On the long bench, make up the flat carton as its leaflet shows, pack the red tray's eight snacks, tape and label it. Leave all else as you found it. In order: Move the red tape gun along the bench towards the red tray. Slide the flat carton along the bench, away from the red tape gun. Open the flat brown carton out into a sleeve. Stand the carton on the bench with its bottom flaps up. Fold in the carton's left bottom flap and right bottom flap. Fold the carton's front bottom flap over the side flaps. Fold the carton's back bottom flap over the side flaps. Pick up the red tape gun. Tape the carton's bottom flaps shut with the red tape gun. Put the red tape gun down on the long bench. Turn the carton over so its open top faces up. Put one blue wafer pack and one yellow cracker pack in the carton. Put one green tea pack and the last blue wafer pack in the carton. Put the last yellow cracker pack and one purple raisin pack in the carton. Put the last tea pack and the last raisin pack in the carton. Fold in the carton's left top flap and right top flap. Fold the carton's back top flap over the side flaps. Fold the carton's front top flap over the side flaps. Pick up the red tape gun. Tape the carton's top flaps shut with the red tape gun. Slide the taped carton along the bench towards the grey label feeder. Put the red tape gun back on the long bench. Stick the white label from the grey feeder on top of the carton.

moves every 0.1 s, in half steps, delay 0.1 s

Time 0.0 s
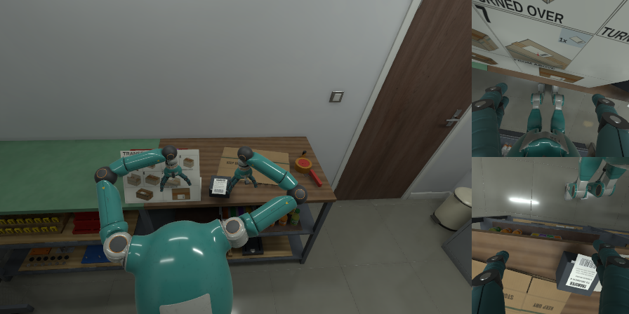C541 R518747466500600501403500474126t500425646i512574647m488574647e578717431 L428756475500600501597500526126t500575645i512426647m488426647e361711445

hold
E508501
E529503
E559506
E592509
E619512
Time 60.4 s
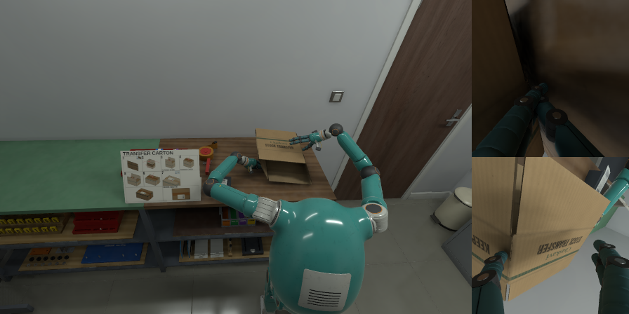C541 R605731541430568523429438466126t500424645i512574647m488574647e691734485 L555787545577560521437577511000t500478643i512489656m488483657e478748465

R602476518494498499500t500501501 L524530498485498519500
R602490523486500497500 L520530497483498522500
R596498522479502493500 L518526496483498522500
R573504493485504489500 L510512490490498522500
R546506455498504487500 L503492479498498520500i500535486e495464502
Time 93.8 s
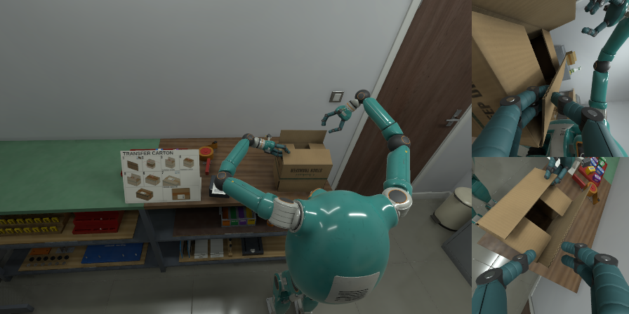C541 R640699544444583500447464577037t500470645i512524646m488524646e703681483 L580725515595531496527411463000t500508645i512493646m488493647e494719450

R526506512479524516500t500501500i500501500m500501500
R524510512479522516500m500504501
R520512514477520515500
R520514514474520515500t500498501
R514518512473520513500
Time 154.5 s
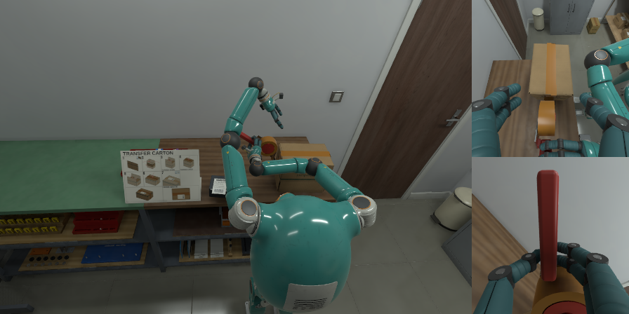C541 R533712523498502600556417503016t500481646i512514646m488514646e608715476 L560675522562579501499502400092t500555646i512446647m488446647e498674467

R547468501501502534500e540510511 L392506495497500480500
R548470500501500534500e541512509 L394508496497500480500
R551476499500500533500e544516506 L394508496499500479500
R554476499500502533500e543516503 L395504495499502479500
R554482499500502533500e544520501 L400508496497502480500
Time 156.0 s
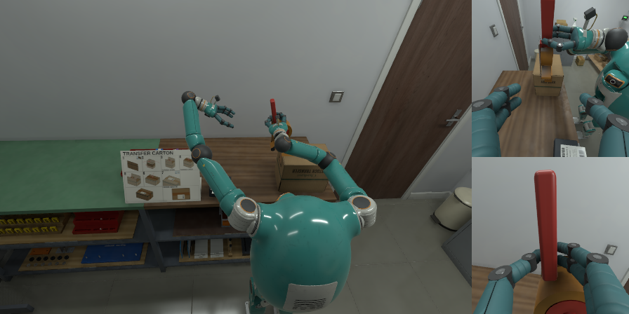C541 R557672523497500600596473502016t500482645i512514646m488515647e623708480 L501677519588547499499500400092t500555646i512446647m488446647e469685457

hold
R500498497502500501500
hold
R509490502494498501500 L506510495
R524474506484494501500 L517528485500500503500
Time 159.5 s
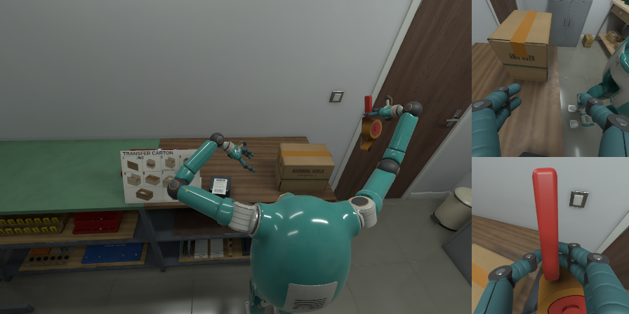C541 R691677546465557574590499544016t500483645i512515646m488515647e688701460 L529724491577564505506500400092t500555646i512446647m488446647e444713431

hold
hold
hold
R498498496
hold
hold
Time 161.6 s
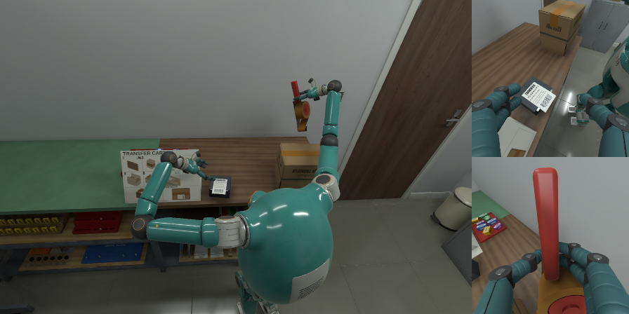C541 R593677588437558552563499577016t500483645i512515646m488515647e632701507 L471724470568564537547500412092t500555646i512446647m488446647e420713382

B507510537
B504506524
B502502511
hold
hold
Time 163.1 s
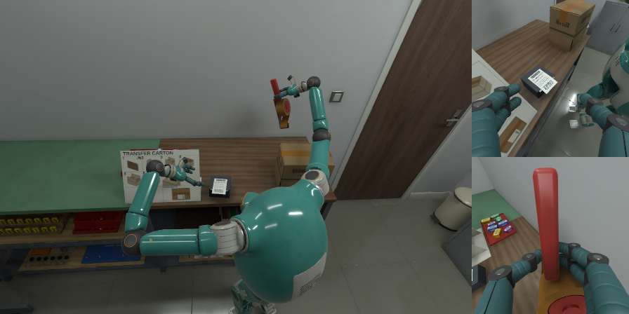C541 R570677591432557546555499583016t500483645i512515646m488515647e622697513 L460724461563564543556500417092t500555646i512446647m488446647e418713366

Re528474485
Re526474483
Re522474485
Re518470486
Re518472485
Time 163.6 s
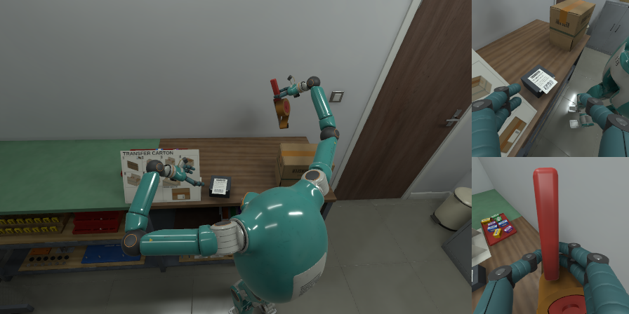C541 R570677591432557546555499583016t500483645i512515646m488515647e629690509 L460724461563564543556500417092t500555646i512446647m488446647e418714366

Re516472485
Re512474487
Re510474487
Re508474488
Re506476489
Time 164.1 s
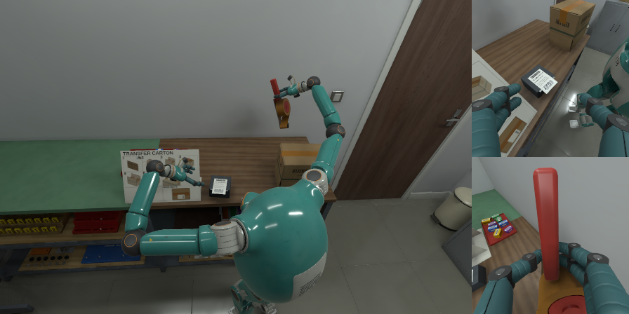C541 R570677591432557546555499583016t500483645i512515646m488515647e634683505 L460724461564564543556500417092t500555646i512446647m488446647e418713366

R499496498e505478490
Re500484496
hold
hold
hold
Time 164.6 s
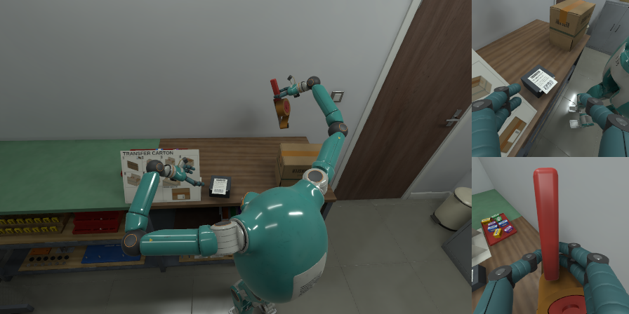C541 R570677591432557546555499583016t500483645i512515646m488515647e635679503 L460724461563564543556500417092t500555646i512446647m488446647e418713366

hold
R499518498499502498500
R497542499
R496562501500504500500t500528486m500476488
R496572501502504499500
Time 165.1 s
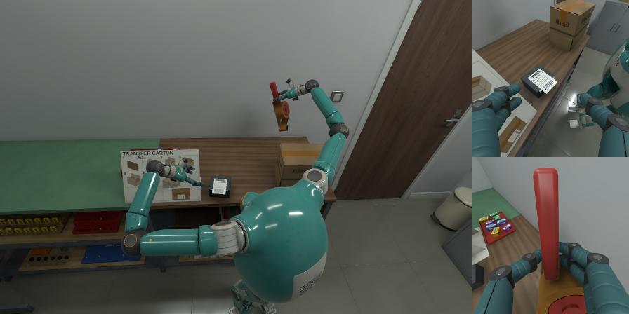C541 R569684591433558546556499583016t500483645i512515646m488515647e637680503 L460724461563564543556500417092t500555646i512446647m488446647e418713366

R496584500501504497500
R496590500501506497500
R496596500501506497500
R494594500501506497500
R494592502
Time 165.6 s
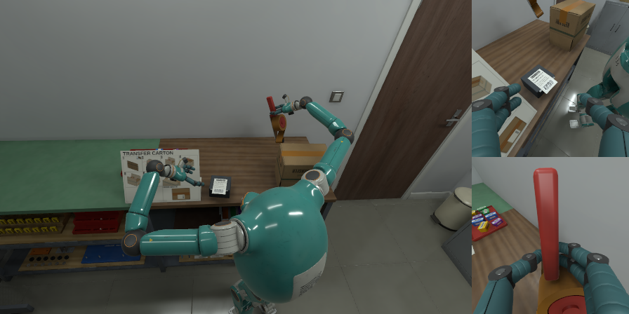C541 R568709592435557550560497580016t500483645i512515646m488515647e644686500 L460724461563564543556500417092t500555646i512446647m488446647e418713366

R496586501500504500500e504512500
R498580501500504500500
R497568499501504497500
R497556499
R500550500
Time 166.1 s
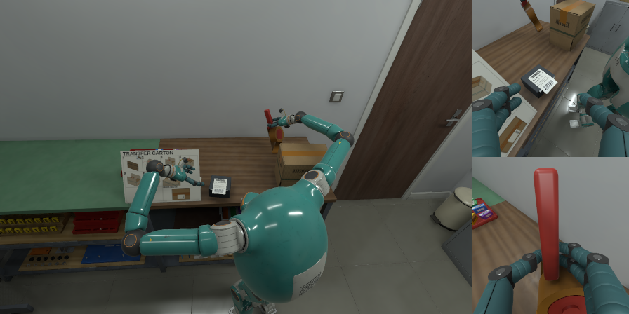C541 R566731592437557553563497578016t500483645i512515646m488515647e645690500 L460724461563564543556501417092t500555646i512446647m488446647e417714366

R500538500
R498528501499498498500
R481520505494490491500
R461514509490480485500
R449512507489474483500
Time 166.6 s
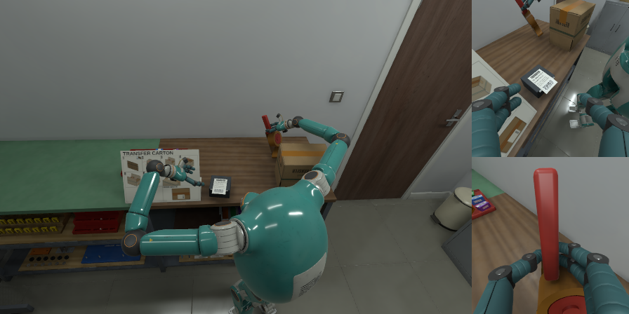C541 R564741593437561548558496581016t500483645i512515646m488515647e643695502 L460724461563564543556500417092t500555646i512446647m488446647e418714366

R449516503490472480500
R449518496490470480500
R449516490492470480500
R449520485494470479500e428506526
R452522480495470481500e429502521
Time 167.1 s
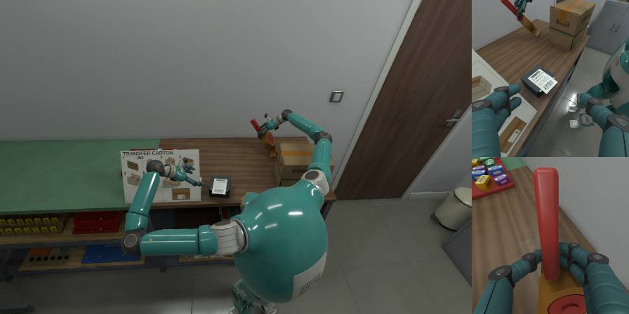C541 R549746592439576524533496594016t500483645i512515646m488515647e625701513 L460724461563564543556500417092t500555646i512446647m488446647e418714366

R453526473495470481500e430504519
R454526471496470478500e432504514
R459530467498470477500e438504511
R462528463499470477500e446502506
R465528460500470478500e454500503
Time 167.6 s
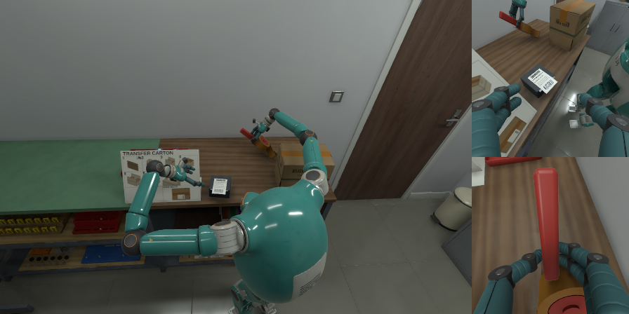C541 R537754584451587504504497600016t500483645i512515646m488515647e606703517 L460724461564564543556500417092t500555646i512446647m488446647e418714366

R469534459500472478500e460502503
R473534459502474478500m500475487e468502502
R475534458505474479500e474502499
R480534459505476479500e478502500
R484536459505480479500e480502499
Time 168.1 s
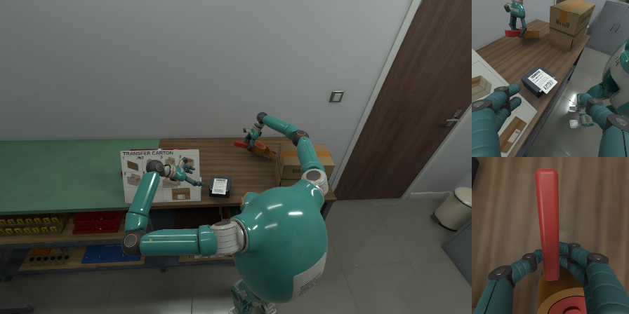C541 R530764572470595495477498597016t500483645i512515646m488515647e596703518 L460724461563564543556501417092t500555646i512446647m488446647e418713366

R487540462505482481500e483506500
R488536468505484481500e480504499
R491540471505486481500e476506499
R491540476507488480500e476508499
R492536484508492482500e471508496
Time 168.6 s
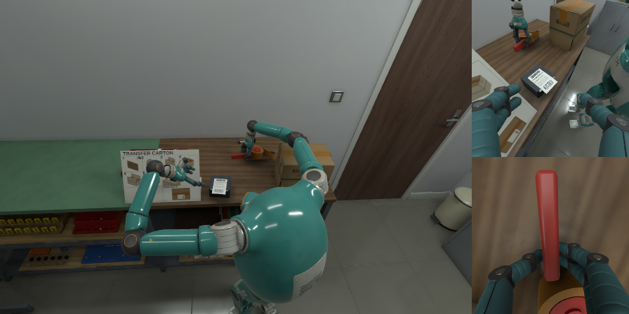C541 R527775563490599496461499592016t500483645i512515646m488515647e590705518 L460724461563564543556500417092t500555646i512446647m488446647e418714366

R493540488506496483500
R496520495505500490500
hold
hold
hold
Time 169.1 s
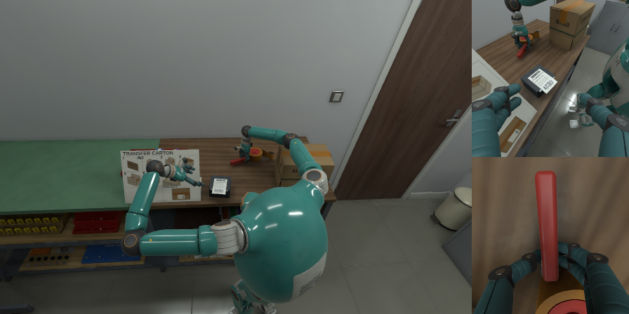C541 R526782561500600500459500591016t500482645i512515646m488515646e584707517 L460724461563564543556500417092t500555646i512446647m488446647e418713366

R500500500t500521491i500481492m500482492 Lt500504500i500496500m500496500
Rt500508498i500493498m500494498
R500500500500498500500t500499500i500501500m500501500
Rt500498499i500502500m500502500
Rt500498499i500503500m500503500
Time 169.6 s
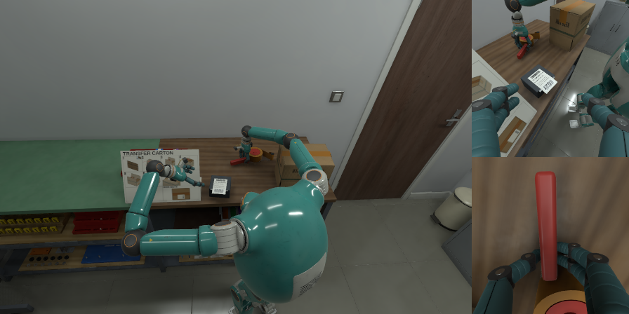C541 R526782561500600500459500591020t500480646i512516647m488516647e584707517 L460724461564564543556500417099t500559646i512443647m488443647e418713366

Rt500497500i500504500m500504500
Rt500488500i500512500m500513500
Rt500486500i500516500m500517500
hold
hold
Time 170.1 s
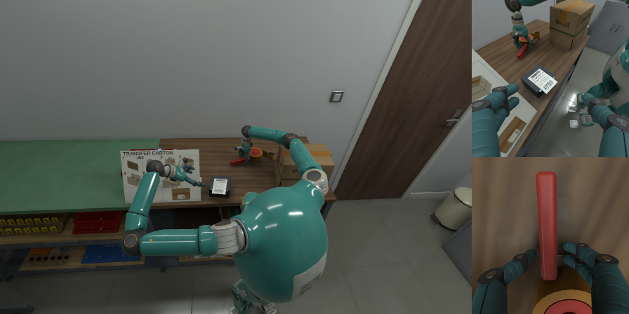C541 R526782561500600500458500591046t500467646i512530647m488530647e584707517 L460724461563564543556500417099t500559646i512443647m488443647e418713366

hold
hold
R500496500i500501500 L496498501
R500474500 L477494507500502500500
R500446500 L455488511500504500500
R500422500 L436484517500504500500
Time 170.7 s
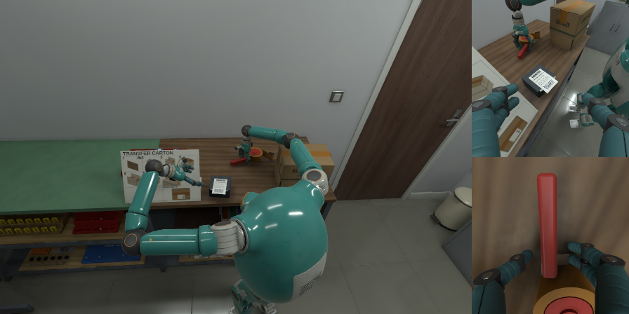C541 R526779561500600500459500591054t500464645i512535647m488535647e584706517 L458723462564564543556500417099t500559646i512443647m488443647e418713367

R501408497499500503500 L423482522500506500500
R502396484494500511500e537446501 L421480522500506500500
R508394465487498522500e563448501 L426480520498506501500
R511398446480496536500e591464497 L436482517
R513400435477496545500e604478492 L444482516501504502500
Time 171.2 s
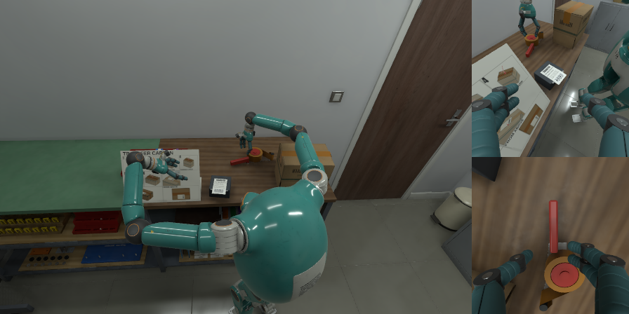C541 R526754557491600496458500591054t500464645i512535647m488535647e593694517 L438719467566564539551499414099t500559646i512443647m488443647e418711378

R514408432476496548500e601488484 L454488514
R513414435475494546500 L463490510
R511422440478494543500 L478494504500502500500
R509434445479496538500
R508440454481496533500
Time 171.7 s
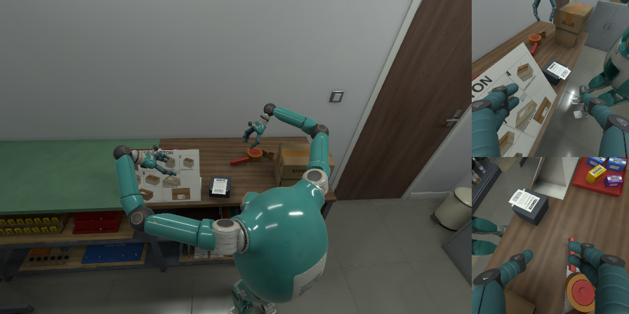C541 R529729539452584475454500589054t500464645i512535647m488535647e619690513 L426715470567564537549500413099t500559646i512443647m488443647e419707387

R506448461485498527500
R504458466487498522500 L500500500
R503468475490498519500
R503482486494498511500
hold
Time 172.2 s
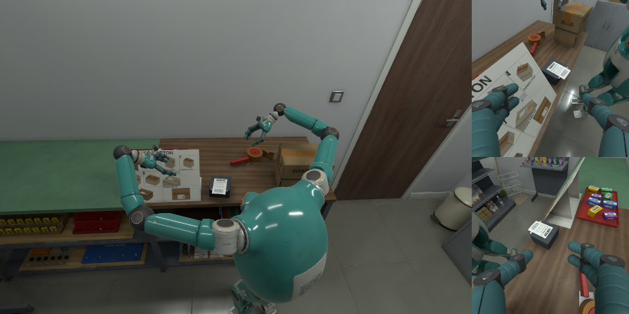C541 R530716528434566464452500588054t500464645i512535647m488535647e630691509 L426715470567564537548500412099t500559646i512443647m488443647e419707387

hold
hold
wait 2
R501502502 L501500502
hold
hold
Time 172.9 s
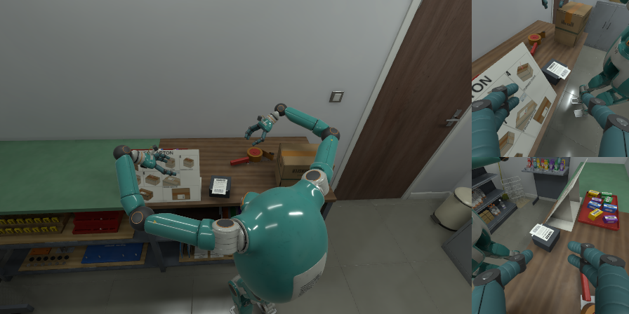C541 R530715528433564463451500587054t500464645i512535647m488535647e631691509 L426715470567564537548500412099t500559646i512443647m488443647e419707387

hold
B499498498
B495493491
B490486482
L506496500 B486479474
R509498501 B482474467
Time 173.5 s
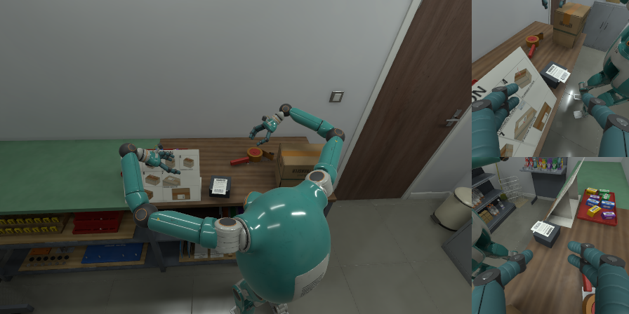C541 R539715528432565465455500589054t500464645i512535647m488535647e637691507 L433715474569564535545500411099t500559646i512443647m488443647e423707391

B479470462
B478469460
B479469461
B480471463
B482474466
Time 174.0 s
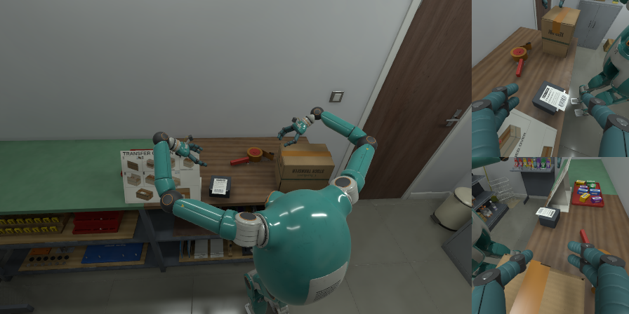C541 R580715528427564475468500595054t500464645i512535647m488535647e671691492 L467715490573564524531500405099t500559646i512443647m488443647e443707409

B485479473
B490485481
B495493490
L494502502500498500500 B498497496
B499494494
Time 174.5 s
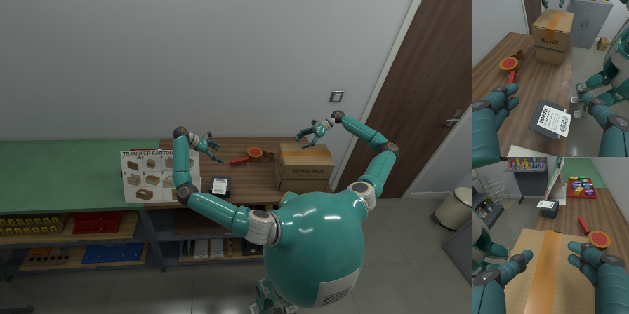C541 R601715525426564481476500597054t500464645i512535647m488535647e692691481 L486715496574564518524500403099t500559646i512443647m488443647e457707418

B499488487
L508498501 B498481480
B497475475
B496470471
B495467468
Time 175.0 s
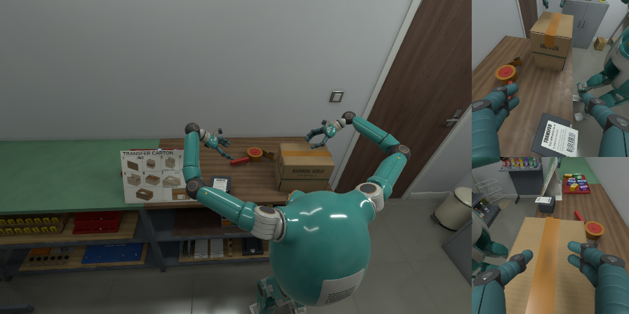C541 R618715526425564486482500598054t500464645i512535647m488535647e705691476 L501715505576564514518500402099t500559646i512443647m488443647e466707427

B495466466
B495467466
B495469467
B495472470
B496476475
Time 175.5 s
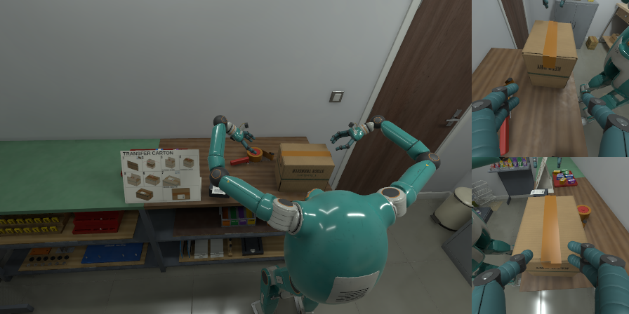C541 R653715523423564496495500600054t500464645i512535647m488535647e732691463 L535715518577564504505500400099t500559646i512443647m488443647e489707445

B498481480
B499487486
B499493493
hold
hold
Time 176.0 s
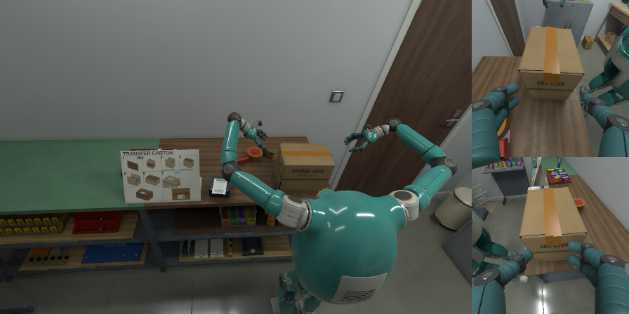C541 R668715521423564500501500600054t500464645i512535647m488535647e746691455 L550715522577564500500500400099t500559646i512443647m488443647e502707453

hold
hold
hold
hold
hold
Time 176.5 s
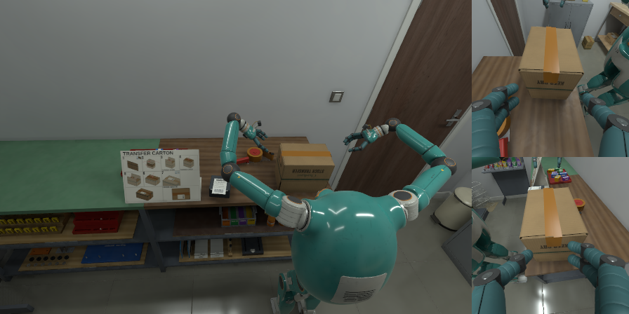C541 R668715521423564500500500600054t500464645i512535647m488535647e746691455 L549715522577564500500500400099t500559646i512443647m488443647e502707453

R498500499506500499500t500499500i500501500m500501500 L500500500506500499500
R496502499531502500500t500491500i500509500m500509500 L510502498531498500500
R493504496561504501500t500482500i500518500m500517500 L517504495560496500500
R491506492574506501500t500479500i500521500m500521500 L520506491575496497500
R489510494574504504500 L521510494575498494500
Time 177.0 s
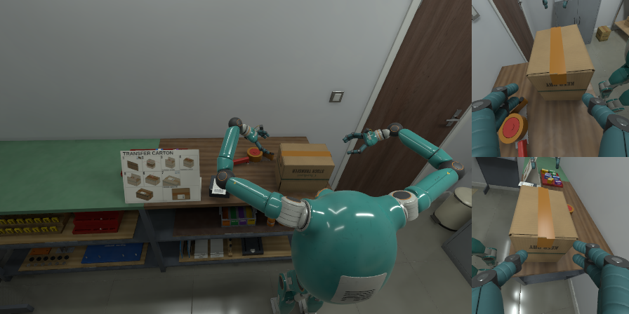C541 R667716521423561522502469595078t500452646i512547647m488547647e750690448 L551716522577561521502531405099t500559646i512443647m488443647e496711445

R490514497571500509500 L520514498569500492500
R492516501566496510500 L518516500566504489500
R493516502559496510500 L514516499560506490500
R495516503552496509500e511540486 L511514499552506491500
R496516502546494507500e509564495 L510514500546506491500
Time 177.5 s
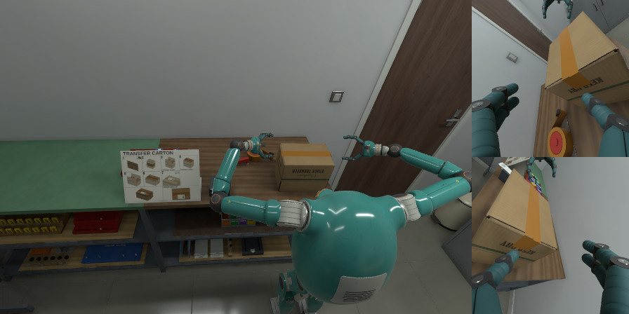C541 R664719521419531549505420559100t500441646i512558647m488558647e757692434 L556719521581531549505581441099t500559646i512443647m488443647e491730428

R496518502550490505500e511602493 L512518502548510492500
R496526505560484505500 L514526501559516494500
R499528504571480504500 L516528503569522497500
R499536504576476502500e452690502 L516538505572526500500
R496536505578470496500e430658520 L513536506577532504500
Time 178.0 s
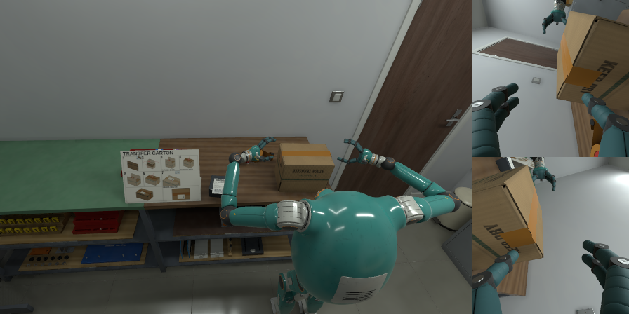C541 R662725521411499545505400508100t500441646i512558647m488558647e757726432 L560725522590500544504600491099t500559646i512443647m488443647e503754426

R493538505579464489500e412628542 L513538506578536509500
R492540506578462484500 L513538506578538515500
R491546505576464477500 L512544504576538524500
R492544504575466471500 L509544505577536529500
R494546501573466467500 L507546504577534532500
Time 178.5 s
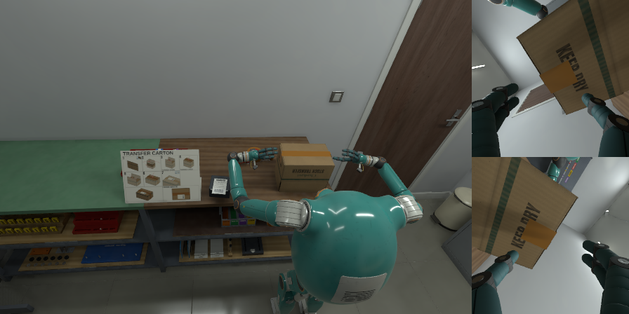C541 R660736522400493507501420440100t500441646i512558647m488558647e736754444 L564736522600494506501580560099t500559646i512443647m488443647e519757445

R496546502575468465500e481468554 L506548502575530535500
R497550500574474463500 L502552501575524538500e496460527
R498546499566482466500 L500546500566520533500
R500524500539490480500 L498524499539512519500
R494508501 L506508499
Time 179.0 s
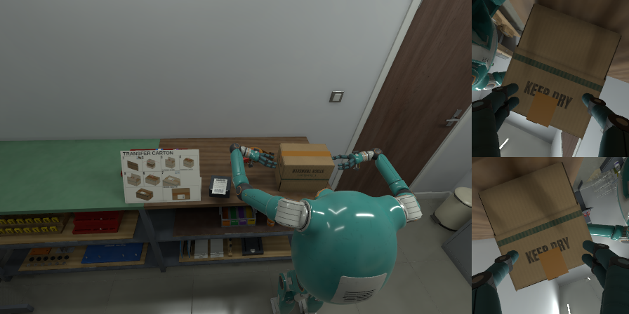C541 R660749522404527489504473404100t500441646i512558647m488558647e731748456 L564749522595527488504528596099t500559646i512443647m488443647e521745456

R475500503 L525500497
R459498503 L541500497
R463498501 L535500498
R476500501 L524500499
R487500500 L514500499
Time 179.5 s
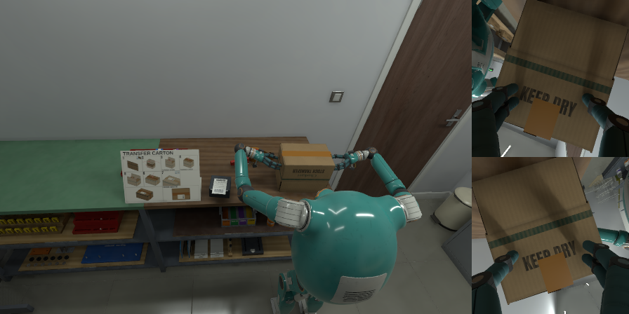C541 R652749522405528489504474403100t500441645i512558647m488558647e728749458 L571749522595528488504526596099t500559646i512443647m488443647e523747456

L508500499500500500500
Lt500499500
hold
hold
R491486498 L508486499
R490472497 L510472500
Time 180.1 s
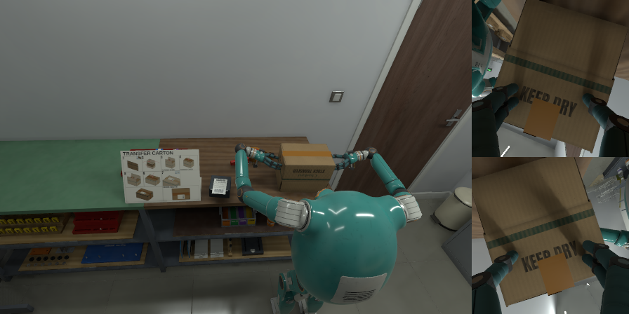C541 R652749523405528489503474403100t500441645i512558647m488558647e728749458 L572749522595529489503526596100t500559646i512443647m488442646e523748455

R490458497t500501500 L510458500
R490454500 L511452499
R492462501492500504500 L511462499494500495500
R492478501484502507500t500501501 L511478499485498490500
R492486501481502510500m500499500e497500503 L512486502482496490500
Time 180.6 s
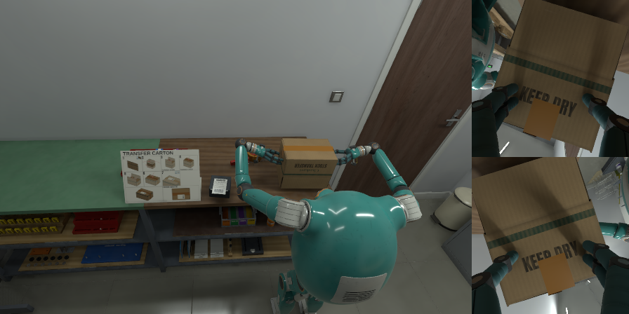C541 R652739523404526489503471404100t500441645i512558647m488559646e729746460 L572739522596526489503530595100t500559645i512443647m488442646e523745457

R492486501481502510500 L512486502482496490500
R493488499482502509500 L513488500482496490500
R493492499481502510500 L511492499482496490500
R492494501481504510500 L510494500482494490500
R492496501481504510500 L510494500482494490500
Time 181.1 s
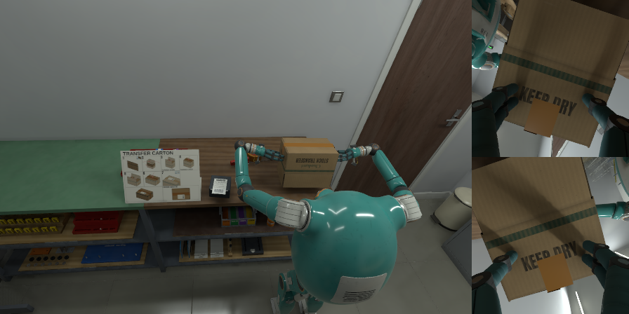C541 R652736524402516490502455411101t500440645i512558647m488558646e729747460 L572736522598516490502545589100t500559645i512443647m488441646e523747456

R493494499481504510500t500503501 L510494500482494490500t500501500m500501501
R494494501482504509500 L511494499482494490500
R493494499482504509500 L510494500482492490500
R493494499480504509500t500503500m500500501 L510494500482492490500m500501501
R493496499480504509500 L510496500482492490500m500502501e496514486
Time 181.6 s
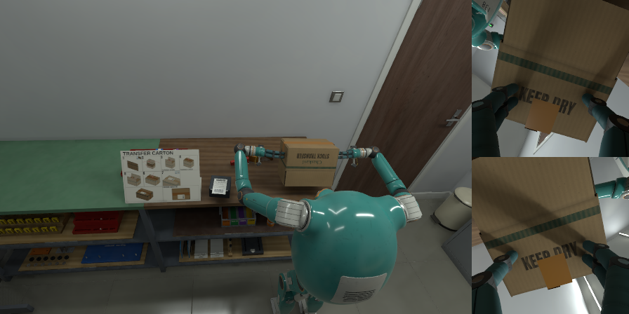C541 R653735524400506493501440420101t500440646i512558647m488558646e729749458 L573735522600506495500560580100t500559646i512443647m488441647e524751454

R494498501482504509500t500504500 L510500500482492493500e497516485
R494500501482506509500m500500501 L510500500482492493500e500518484
R494500501481506508500 L510502500481492492500
R494498501482506509500 L508502499482492493500
R493500499482506509500 L507502501484490492500i500499500
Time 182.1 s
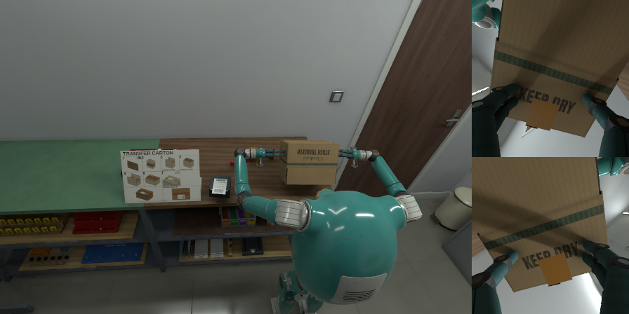C541 R653735525400499500501427431101t500441645i512558647m488558647e729752455 L574735522600498502500573569100t500559646i512443647m488441647e523755450

R494502498482506509500m500500499 L507502501482490490500m500503500
R496500499482506509500 L508502499481492492500m500501499
R496500499481506508500e506506487 L508502499482492493500m500499499
R494500501481506508500t500504501 L508502499481490492500
R494502501482506509500 L507502501481490492500
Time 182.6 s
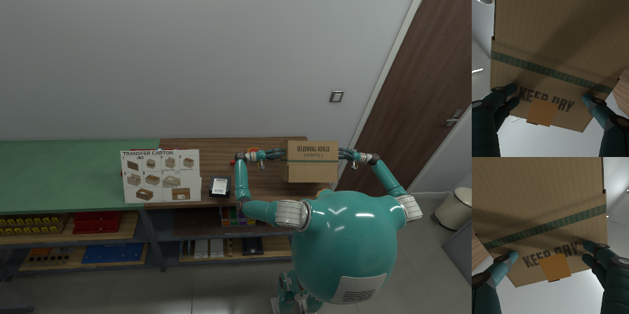C541 R653735526401493507502417445101t500441645i512558646m488558646e731755451 L574735522599492511500583556100t500559646i512441646m488443647e523760445

R494502498482506509500 L507502501482490493500
R494500498481508508500 L510502500482490493500
R496500499481508508500 L510502500482490493500
R493500499481506508500 L510502500482490493500t500501499
R493500499481506508500t500504501 L508502499482490493500i500501500
